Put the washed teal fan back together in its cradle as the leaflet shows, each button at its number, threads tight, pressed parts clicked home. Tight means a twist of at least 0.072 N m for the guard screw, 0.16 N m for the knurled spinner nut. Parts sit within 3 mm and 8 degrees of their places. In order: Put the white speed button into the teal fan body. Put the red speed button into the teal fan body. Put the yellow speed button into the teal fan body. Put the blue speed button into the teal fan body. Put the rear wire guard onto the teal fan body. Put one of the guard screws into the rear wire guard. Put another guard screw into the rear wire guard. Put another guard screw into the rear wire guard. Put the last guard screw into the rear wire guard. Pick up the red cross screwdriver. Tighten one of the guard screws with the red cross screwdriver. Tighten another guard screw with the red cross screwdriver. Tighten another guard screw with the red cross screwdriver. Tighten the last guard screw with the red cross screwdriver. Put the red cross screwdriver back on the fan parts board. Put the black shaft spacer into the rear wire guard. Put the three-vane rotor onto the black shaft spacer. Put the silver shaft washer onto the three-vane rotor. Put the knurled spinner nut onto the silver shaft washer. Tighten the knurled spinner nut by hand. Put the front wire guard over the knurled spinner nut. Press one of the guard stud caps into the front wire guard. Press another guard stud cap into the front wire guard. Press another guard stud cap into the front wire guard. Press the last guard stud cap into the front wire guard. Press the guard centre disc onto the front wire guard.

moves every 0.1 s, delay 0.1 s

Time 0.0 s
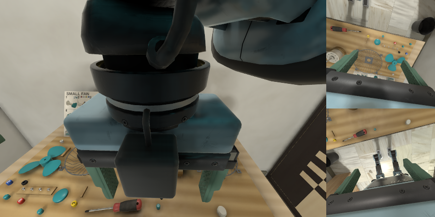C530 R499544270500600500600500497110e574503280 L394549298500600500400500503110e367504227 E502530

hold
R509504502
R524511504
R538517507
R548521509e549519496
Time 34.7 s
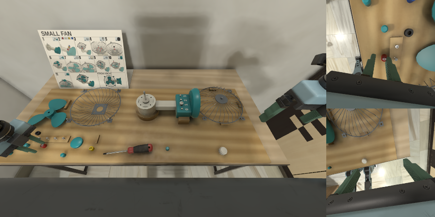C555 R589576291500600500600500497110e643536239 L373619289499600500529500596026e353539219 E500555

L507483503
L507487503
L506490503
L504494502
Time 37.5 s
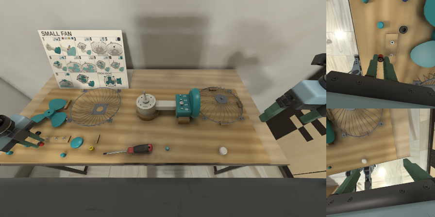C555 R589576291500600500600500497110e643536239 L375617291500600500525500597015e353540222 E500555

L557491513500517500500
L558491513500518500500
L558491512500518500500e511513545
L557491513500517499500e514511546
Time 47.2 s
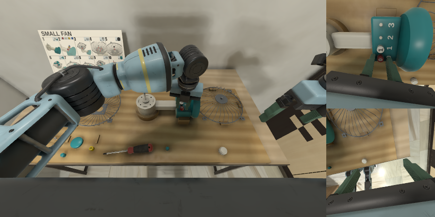C555 R589576291500600500600500497110e643536239 L522604325500600500597500477028e449552300 E500555

L499477500
L494466498
L486463494500499501505
L470477487500497501500
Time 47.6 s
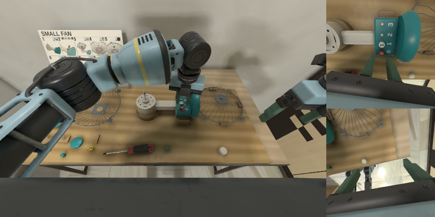C555 R589576291500600500600500497110e643536239 L520593324500600500597500478031e448548301 E500555

L454498480500495500500
L446512477500494500500e441511497
L445516477500494500500e441512492
L446517477499494500500e444512488
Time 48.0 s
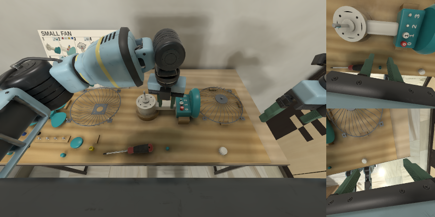C555 R589576291500600500600500497110e643536239 L501592316500600501599500485033e430548301 E500555

L447517477499494500500
L446517476499494501500
L446516477499494501500
L446516477499494500500
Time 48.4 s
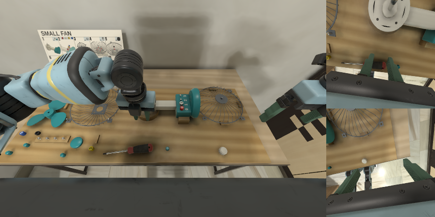C555 R589575291500600500600500497110e643536239 L478598307500600501600500493033e406553295 E500555

L447516477500495500500
L447516477500495501500
L447516477499494501500e453498457
L448516477499494500500e455494452
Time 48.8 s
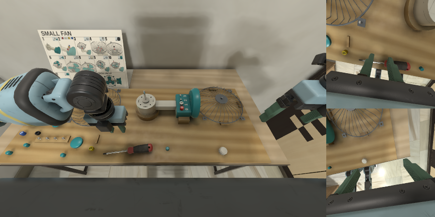C555 R589575291500600500600500497110e643536239 L455605297500600500600500502033e383556280 E500555

L450514478500495500500
L456513480500495500500
L462511484500496500500
L469509487500497500500
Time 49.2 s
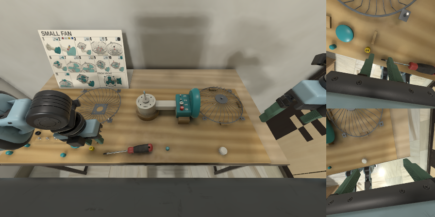C555 R589576291500600500600500497110e643536239 L435611289501600500600499510033e365553259 E500555

L477507490500498500500
L488504494
hold
hold
